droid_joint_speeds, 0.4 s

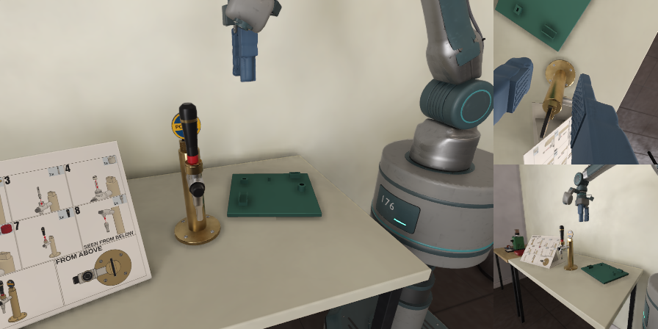R joints 10 21 78 1 81 -6, 584 -95 394, -1 1 -100, 8 100 1, 45. Torso joints 219. Base. Camera 823 519 497, -32 -84 -43, -93 36 -2

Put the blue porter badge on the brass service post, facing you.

done
